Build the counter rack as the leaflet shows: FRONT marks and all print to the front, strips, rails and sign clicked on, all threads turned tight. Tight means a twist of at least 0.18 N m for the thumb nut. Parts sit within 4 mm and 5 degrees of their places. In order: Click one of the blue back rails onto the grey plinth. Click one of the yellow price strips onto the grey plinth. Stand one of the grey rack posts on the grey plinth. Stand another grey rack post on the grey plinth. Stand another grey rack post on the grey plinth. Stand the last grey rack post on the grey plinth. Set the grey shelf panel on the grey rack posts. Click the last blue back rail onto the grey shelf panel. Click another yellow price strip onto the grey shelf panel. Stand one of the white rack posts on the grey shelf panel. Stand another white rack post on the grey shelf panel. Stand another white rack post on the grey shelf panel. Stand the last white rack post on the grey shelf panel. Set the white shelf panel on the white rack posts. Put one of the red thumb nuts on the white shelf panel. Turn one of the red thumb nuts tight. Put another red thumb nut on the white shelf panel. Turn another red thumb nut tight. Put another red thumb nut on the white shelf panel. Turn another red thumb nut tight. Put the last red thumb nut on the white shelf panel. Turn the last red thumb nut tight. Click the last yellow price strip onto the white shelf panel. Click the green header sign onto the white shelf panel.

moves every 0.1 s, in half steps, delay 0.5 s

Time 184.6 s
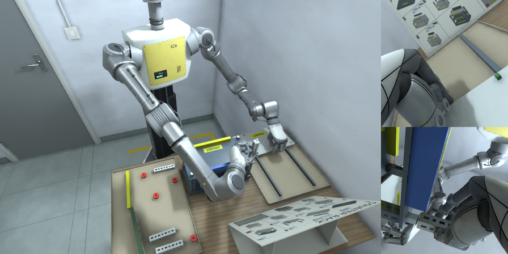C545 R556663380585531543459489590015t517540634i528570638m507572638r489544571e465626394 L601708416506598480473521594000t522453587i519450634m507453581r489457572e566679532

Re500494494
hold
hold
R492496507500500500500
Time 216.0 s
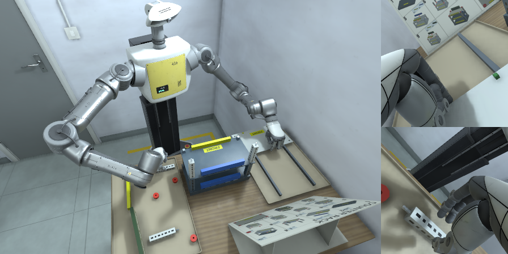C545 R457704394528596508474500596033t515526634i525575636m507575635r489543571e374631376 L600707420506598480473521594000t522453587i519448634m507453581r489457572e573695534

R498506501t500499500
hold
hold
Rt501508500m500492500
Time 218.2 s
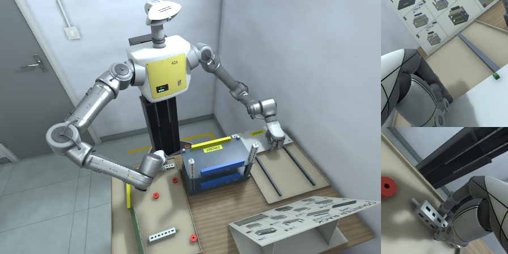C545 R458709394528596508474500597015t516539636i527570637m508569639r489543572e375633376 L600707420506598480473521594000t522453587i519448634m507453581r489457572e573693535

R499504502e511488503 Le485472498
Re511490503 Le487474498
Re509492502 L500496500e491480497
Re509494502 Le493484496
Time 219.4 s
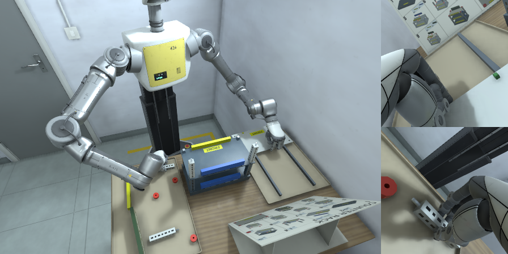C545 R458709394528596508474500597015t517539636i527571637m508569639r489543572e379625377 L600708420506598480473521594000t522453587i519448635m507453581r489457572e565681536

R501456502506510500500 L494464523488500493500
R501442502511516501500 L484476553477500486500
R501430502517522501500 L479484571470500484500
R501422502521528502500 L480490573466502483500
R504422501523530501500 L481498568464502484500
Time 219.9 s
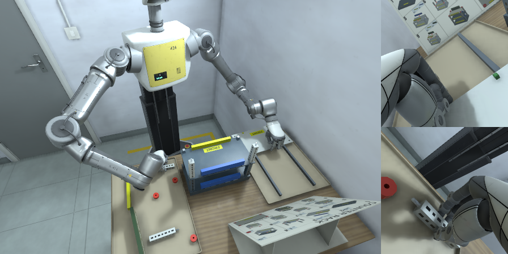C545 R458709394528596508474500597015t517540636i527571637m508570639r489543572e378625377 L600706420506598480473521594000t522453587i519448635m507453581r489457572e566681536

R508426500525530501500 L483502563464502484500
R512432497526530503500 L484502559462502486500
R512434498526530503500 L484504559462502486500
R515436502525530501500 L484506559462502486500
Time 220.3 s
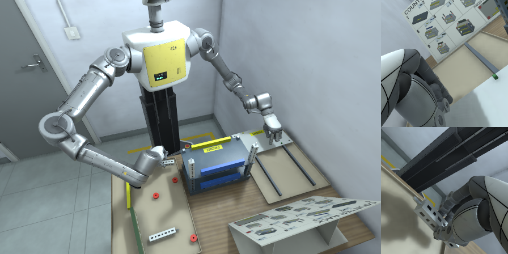C545 R458698394529595512484492598015t517540636i527571637m508570639r489543572e374620378 L598700428514593467475535590000t522453587i519448635m507453581r489457572e560683549

R520440503527528500500 L485506556461502489500
R523444499527528500500 L485508556462500491500
R525450501527528500500 L485512556462500491500
R528454502527528500500 L484516557460500493500
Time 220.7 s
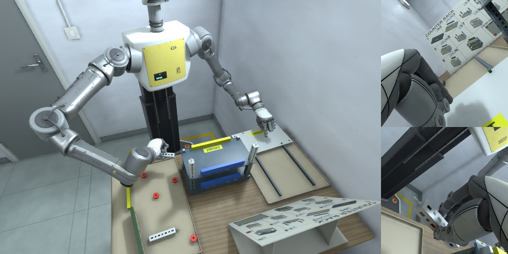C545 R460682394531593522506475597015t517540636i527571637m508571639r489543572e369617379 L595699440523580444482560578000t522453587i519448635m507453581r489457572e544685567

R533458505528526502500 L484516557461498495500
R537462506528526502500e499506502 L484518553465498496500
R539468505527528500500e501510502 L486518546470498498500
R541474505527528500500 L489516534477500501500
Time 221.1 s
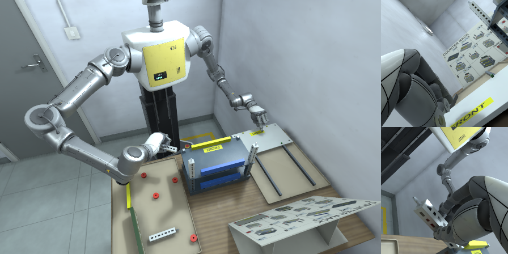C545 R464669394535588532526458587015t517540636i527571637m508571639r489543572e365615381 L592700451528560425488579560000t522453587i519448635m507453581r489457572e535682579

R544480508528526502500 L490512524484500501500
R546484507528526502500 L495506512
R547490509530526502500 L499502504496500499500
R545494510530526502500
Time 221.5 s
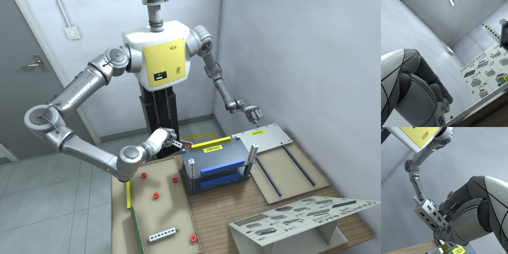C545 R471660395541581542542442570015t517540636i527571637m508571639r489543572e364616381 L589702462531537413492593536000t522453587i519448635m507453581r489457572e531680585

R545496510528526502500 L499498502500500500500
R545498512528526502500
R545500512528526502500
R545500512528526502500
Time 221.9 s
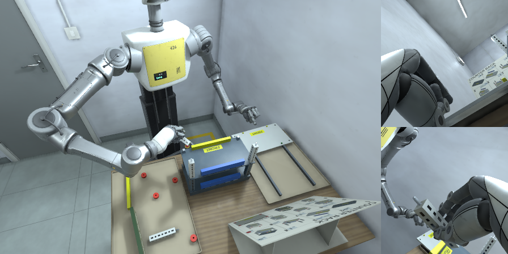C545 R481655396548573549555431548015t517540636i527571637m508571639r489543572e365620382 L587704466531526409491596525000t522453587i519448635m507453581r489457572e530680585

R546500514528526504500
R544502514528526504500
R544502514528526504500
R544502514528526504500
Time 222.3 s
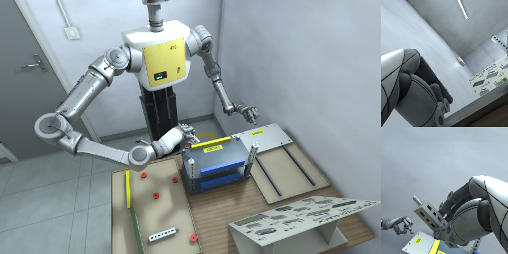C545 R491654398556563554563425521015t517540636i527571637m508571639r489543572e366628383 L587704467531526409491597524000t522453587i519448635m507453581r489457572e530680585

R544500516528526504500
R544500516528526504500
R542502517528526504500
R543502518529524506500
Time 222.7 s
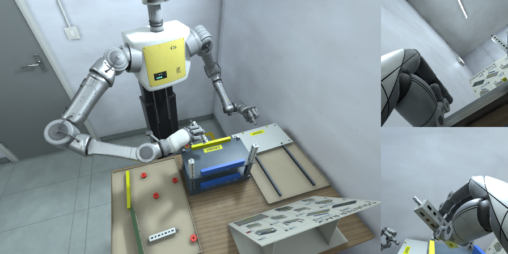C545 R501654400564553555567426494015t517540636i527571637m508571639r489543572e369638386 L587704467531526409491597524000t522453587i519448635m507453581r489457572e530680585

R545502518529524506500
R545500518529526506500
R545502518529526506500
R544502520527526507500
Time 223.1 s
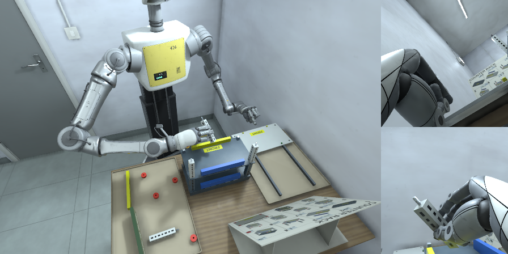C545 R511654402572544554566433466015t517540636i527571637m508571639r489543572e372652392 L587704467531526409491597524000t522453587i519448635m507453581r489457572e530680585

R546502520527526507500
R546502520529526508500
R546502520528524508500
R547502519528524508500e584546573
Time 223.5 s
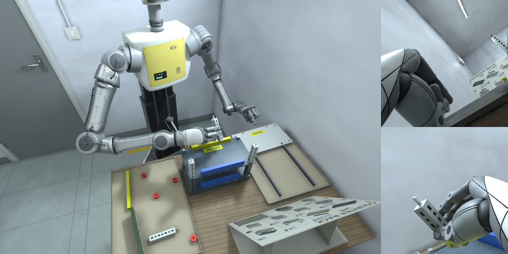C545 R520654405579536549561446442015t517540636i527571637m508571639r489543572e381669402 L587704467531526409491597524000t522453587i519448635m507453581r489457572e530680585

R547504519528524508500e587538574
R546506520528524508500e581526561
R539508520526522509500e568512545
R530508516519518507500e550504529
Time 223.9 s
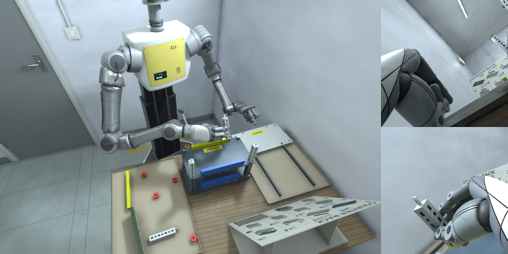C545 R530655408586531542551464422015t517540636i527571637m508571639r489543572e395685417 L587704467531526409491597524000t522453587i519448635m507453581r489457572e530680585

R522510510514512504500e535502519
R512512505509508503500e517502508
R503514503505506503500e504500499
R499508502
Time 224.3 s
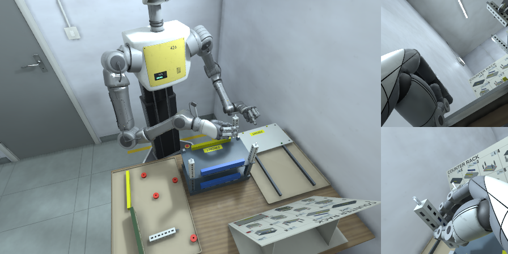C545 R541656412590529533538484409015t517540636i527572637m508571639r489543572e412693432 L588704467531526409491597524000t522453587i519448635m507453581r489457572e530680585

R496502501500500500500
hold
hold
hold
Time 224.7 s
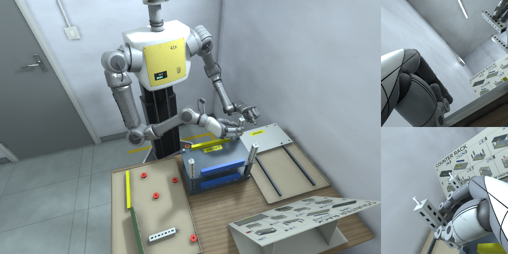C545 R547659414592529527529497405015t517540636i527572637m508571639r489543572e420693436 L587704467531526409491597524000t522453587i519448635m507453581r489457572e530680585

hold
hold
hold
hold
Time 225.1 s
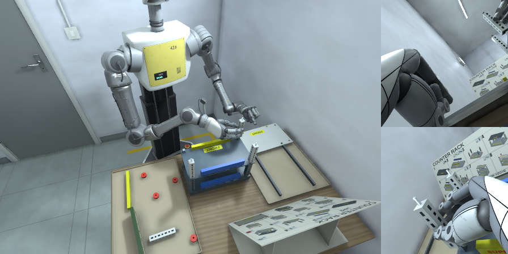C545 R547660414592529526528498404015t517540636i527572637m508571639r489543572e419693436 L587704467531526409491597524000t522453587i519448635m507453581r489457572e530680585

R496498501500502500500 L496498499
R494496502499506502500e503498497
R492496502497510505500e506496492
R493496504495510506500e507496489
R497498503497508505500e505494488
R498500501e501492483
R498504501498500501500e494494481
R496508501e490496480 L498498501
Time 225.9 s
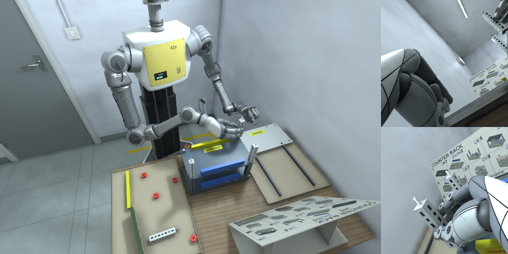C545 R546660414592530525527497404015t517540636i527572637m508571639r489543572e420693436 L587704467531526409491597524000t522453587i519448635m507453581r489457572e530680585

R496508501e490494482
R496508501e492496488
R496510501e493496492
R496512501e493498492
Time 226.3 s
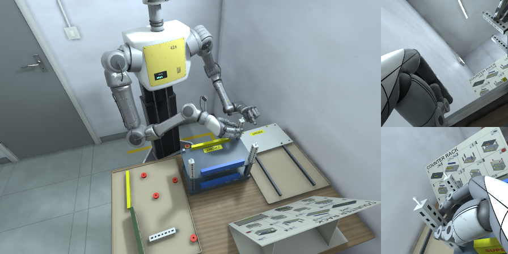C545 R546660414592534519521496402015t517540636i527572637m508571639r489543572e420692433 L587704467531526409491597524000t522453587i519448635m507453581r489457572e530680585

R496510501e493496492
R496510501e493498492
R498510501e495496491
R498508501e496498493
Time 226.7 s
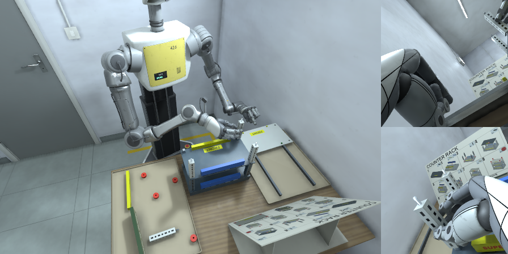C545 R546662414592534519521496402015t517541636i527572637m508571639r489543572e418691430 L587704467531526409491597524000t522453587i519448635m507453581r489457572e530680585

hold
hold
Rt497484500i500505500m500505500
Rt498486499i500507500m500507500
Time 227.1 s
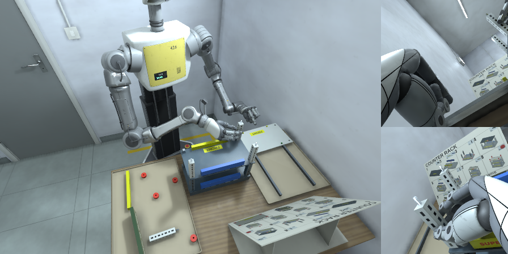C545 R546665414592534519522496402015t517541636i527572637m508571640r489543572e417691429 L587704467531526409491597524000t522453587i519448635m507453581r489457572e530680585

Rt498486499i501509500m500509500
R496498501t498484498i500503500m500504500
R496498501t499493499i498499499m499500498
Rt500498500m499499497
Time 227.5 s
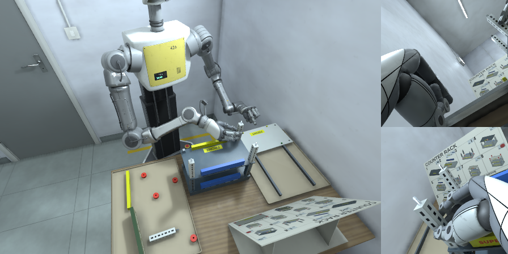C545 R546666414592534519522496402015t517541636i527572637m508571640r489543572e416691428 L587704467531526409491597524000t522453587i519448635m507453581r489457572e530680585

Rt500503500
Ri499500499m499500498
Rt500502500
hold
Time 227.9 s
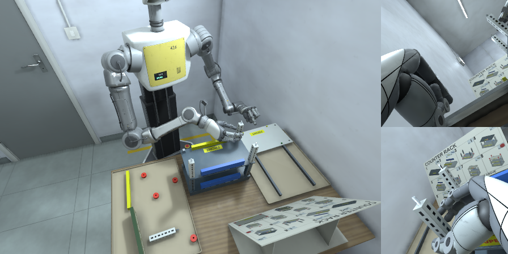C545 R546666414592534519522496402041t514522634i528579637m508579639r489543572e416691428 L587704467531526409491597524000t522453587i519448635m507453581r489457572e530680585

hold
Lt501486508i502492502m498503504r499502505
Lr499500507
Lt500492511i502492502m499503504r499500507
Lt496513518i503501499m500502504r500500506
Lt495521520m500502505r500501505
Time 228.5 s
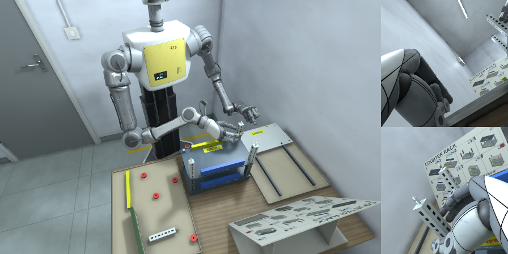C545 R546666414592534519522496402038t514524634i525577635m506577636r489543572e416691428 L587704467531526409491597524000t522453587i519448635m507453581r489457572e530680585

Lt495522518i503505498m500502505r500502505
Lt496519514i501505497m500501505r500502504
Lt496516512i500505497m500501505r500502504
Lt497514508i499505497m500501505r500501505
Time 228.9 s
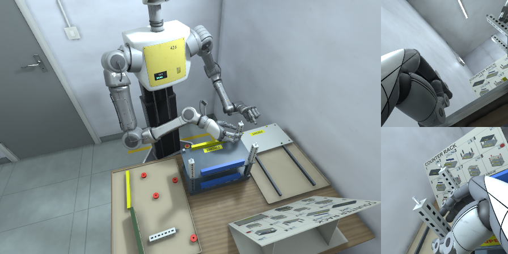C545 R546666414592534519522496402037t514524634i525577635m506577636r489543572e416691428 L587704467531526409491597524000t524441595i520438637m505456585r488458578e530680585

Lt499507501i499505496m500501505r500501505
Lt498510501i499505496m500501505r500501505
Lt499509501i500505496m500501505r500501505
R494496500t500501500i501499500m500499500 Lt499503501i500505496m500501505r501501505
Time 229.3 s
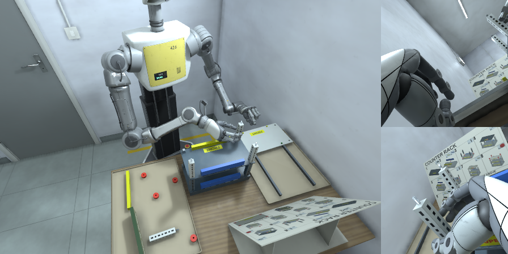C545 R546666414592534519522496402037t514524634i525577635m506577636r489543572e416691428 L587704467531526409491597524000t517466619i524444634m505459591r488460585e530680585

R480490497 Lt500498501i499504496m500500505r501500505
R465482494500502500500i500499500 Lt501496501i499503496m500500505r500500505
R446480487496508499500e466502498 Lt500500501i499503496m500500505r500500505
R434484480488516502500e459506508 Lt499505501i500503496m500499505r500500505
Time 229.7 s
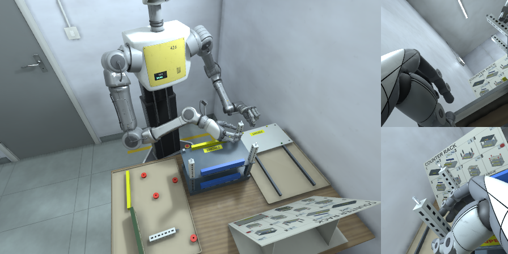C545 R546666414592534519522496402037t514524634i525577635m506577636r489543572e416691428 L587704467531526409491597524008t514480626i522451629m505460598r488461591e530680585

R426490474484524503500e459512523 Lt499507501i499503496m500499505r500499505
R424494468482530503500e461514530 Lt499507501i500503496m500499505r500499505
R423498465481532506500e463512530 Lt499506501i499502496r500499505
R422500463482532510500e466508527 Lt499505501i500501497r500499505
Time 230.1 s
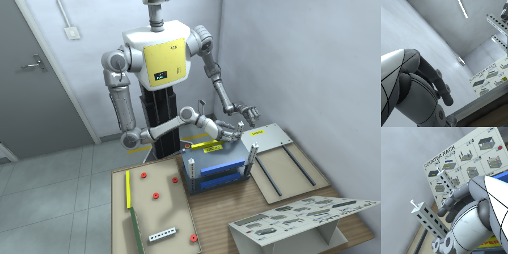C545 R543664413592534518521496402036t514525634i526577635m506576635r489543572e414691427 L587704467531526409491597524008t514483628i522457624m505461605r489462598e530680585

R419502459485534513500e469506524 Lt499504501r500499505
R418502456486534515500e472504517 Lt499503501r500499505
R419504451488532516500e474502510 Lr500498505
R418508449491532519500e474498504 Lt500498501r500499503
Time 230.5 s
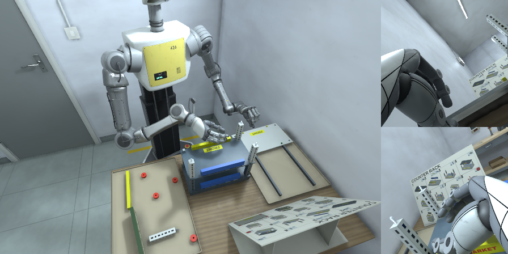C545 R528662407593537500506486401036t514525634i525576635m506576635r489543572e405693431 L587704467531526409491597524012t513489629i521460619m505460612r489461605e530680585

R416508443495530525500e475494495 Lt501494501
R417510437500526527500e475490485 Lt501495502
R417514433502522529500e472486475 Lt500499502
R421518430505518530500e469482467 Lt500502502
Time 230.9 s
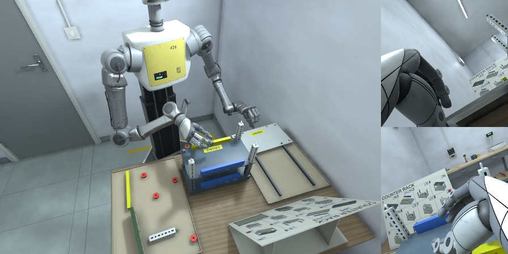C545 R511663397587543474485474405036t514525634i525576635m506576635r489543572e397694436 L587704467531526409491597524017t512494631i521462616m505459613r489460612e530680585

R426520426508512533500e467476458
R431524422512508534500e464468450
R439528420515502535500e463462446
R446530418515496535500e463458444
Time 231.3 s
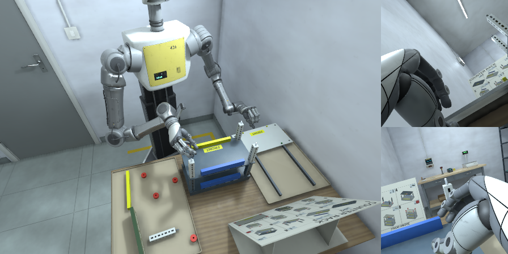C545 R494665385572555457471467410036t514525634i525576635m506576635r489543572e391693435 L587704467531526409491597524013t512490632i521461616m505459613r489459615e530680585

R455534419514492533500e465454444
R462536422516490533500
R471538425515486531500
R478536427515484531500
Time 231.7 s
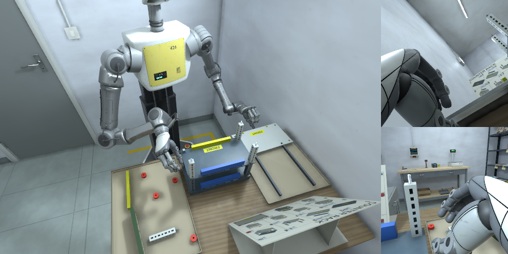C545 R478671369553571455470465411036t514525634i525576635m506576635r489543572e383688426 L587704467531526409491597524015t512492634i521461616m505459613r489459615e530680585

R483538428515482529500
R488540431514480527500e495450447
R493542433514478527500
R495542435514478527500
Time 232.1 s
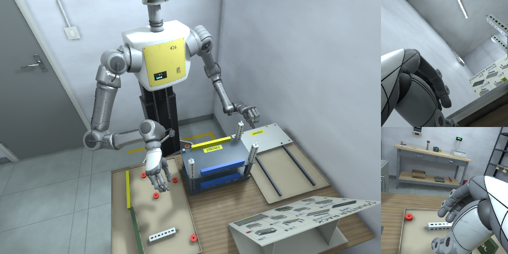C545 R468679352536587466483470406036t514525634i525576635m506576635r489543572e376678415 L587704466531526409491597524015t512492634i521461616m505459613r489459615e530680585

R500542435514476525500
R505544438513476523500
R505540446510478520500
R506536458509482516500
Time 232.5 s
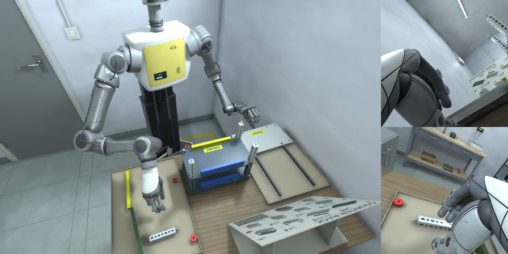C545 R464688338520596480502479402036t514525634i525576635m506576635r489543572e373669404 L587704466531526409491597524015t512492634i521461616m505459613r489459615e530680585

R505530474506486513500
R504522484502490508500
R503512495501496504500
hold
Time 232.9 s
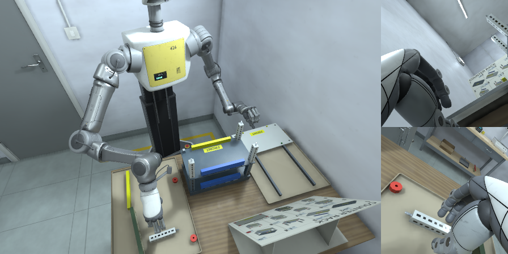C545 R463696326505600491519491402036t514525634i525576635m506576635r489543572e378660395 L587704466532526409491597524015t512492634i521461616m505459613r489459615e530680585

hold
hold
hold
hold
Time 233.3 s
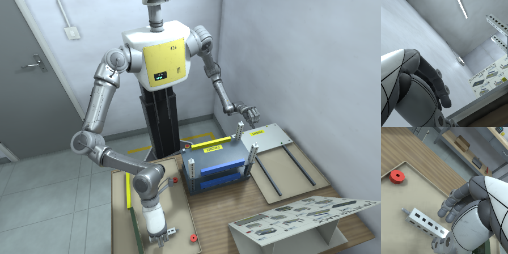C545 R463704317494600498532500405036t514525634i525576635m506576635r489543572e383657390 L587704466531526409491597524015t512492634i521461616m505459613r489459615e530680585

R501500502
hold
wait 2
R501508502t501503500i500498500m500497500
R500518500t500504499i500499500m500498499r500500499
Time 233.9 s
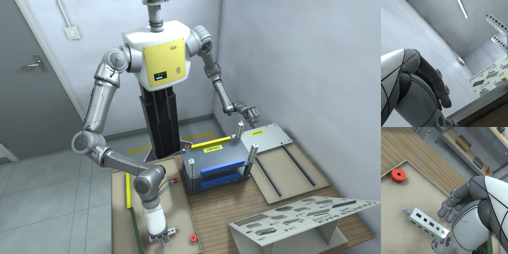C545 R464705317493600498532500405036t514525634i525576635m506576635r489543572e384657390 L587704466531526409491597524015t512492634i521461616m505459613r489459615e530680585

R498522501t501516496i499493498m500492497r500500497
R498518501t500501500i500499500m500499500r500500499
R499510502t500505499i500498500m500497500
Rt500513496i500494499m500494498r500501498
Rt501516495i499492498m500492497r500500497
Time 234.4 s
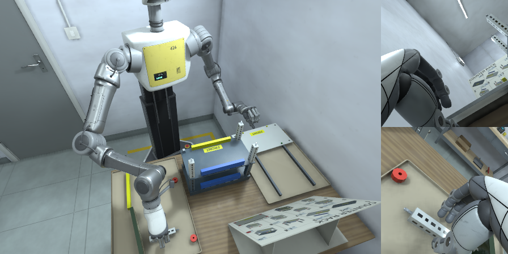C545 R464707317493600498532500405033t515526634i525575635m506575635r489543572e384657390 L587704466531526409491597524015t512492634i521461616m505459613r489459615e530680585

Rt498492502i501502501m500504501r500500502
Rt500500503i500493500m500492501
Rt501507503i501492500r500500503
Rt502512501
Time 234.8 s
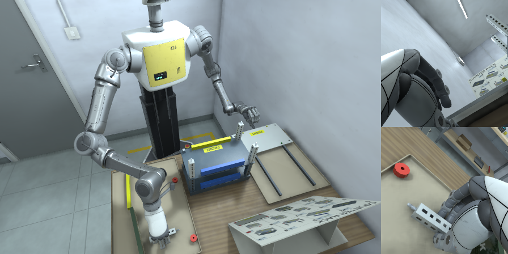C545 R464710317493600498532501405022t516534633i525572635m506571634r489544570e385659391 L587704466531526409491597524015t512492634i521461616m505459613r489459615e530680585

Rt503517498
Rt505527493i500495499
Rt506530490m500494498
Rt505528491
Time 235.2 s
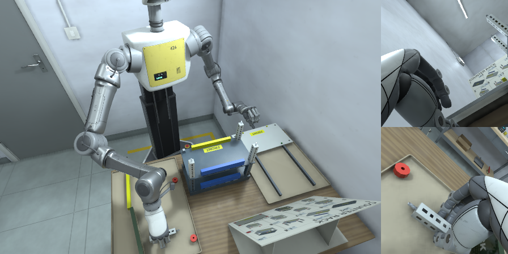C545 R464710317493600498532500405018t516534634i526568635m507567635r489544571e385659391 L587704466531526409491597524015t512492634i521461616m505459613r489459615e530680585

Rt505523492i498492498
Rt504520493
hold
hold
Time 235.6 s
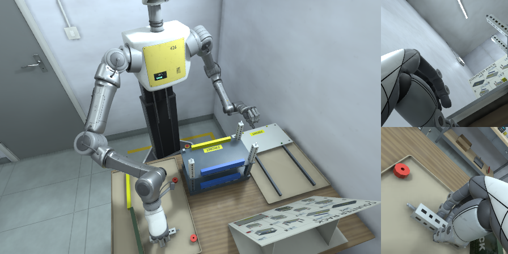C545 R464709317493600498532500405015t516538637i527569636m507569637r489544572e385659391 L587704467531526409491597524015t512492634i521461616m505459613r489459615e530680585

R499488502
R500474506e493484492
R501460523
R502454543499500498500
R504454557494504493500
R505458559486508488500
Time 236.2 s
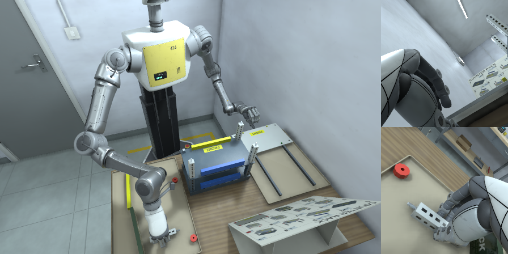C545 R464709317493600498532500405015t516539636i527570636m507570638r489544572e385659391 L587704467531526409491597524015t512492634i521461616m505459613r489459615e530680585

R503464553480512481500
R501472546479514477500
R500476542477514473500
R500476542476512474500
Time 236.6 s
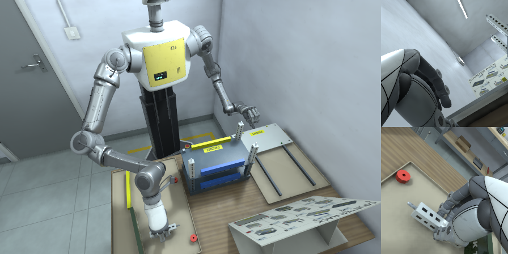C545 R465703321494600498532500405015t516539636i527570637m508570638r489544572e382657391 L587704466531526409491597524015t512492634i521461616m505459613r489459615e530680585

R500478544475512472500
R502478543475510472500
R502478543476508469500e484540559
R503476545476506469500e485538561
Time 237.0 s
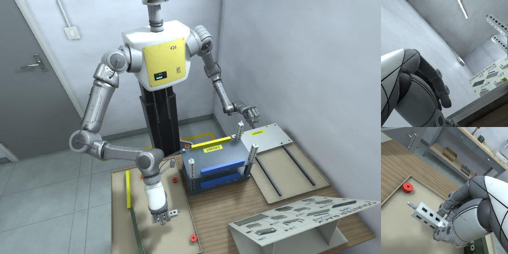C545 R466695332505599485523484404015t516539636i527570637m508570638r489544572e376663398 L587704467531526409491597524015t512492634i521461616m505459613r489459615e530680585

R503476545478504467500e486540565
R503478545478502467500e487540569
R504476547479500465500e485534569
R504474549481496464500e485530569
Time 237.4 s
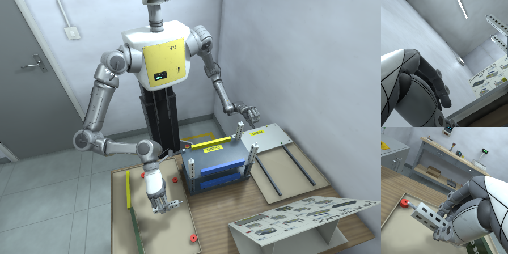C545 R467690340522592467510464407015t516539636i527570637m508570638r489544572e371672409 L587704467531526409491597524015t512492634i521461616m505459613r489459615e530680585

R506474548485492465500
R506474548489488464500
R506472548492484465500
R506472548496482466500
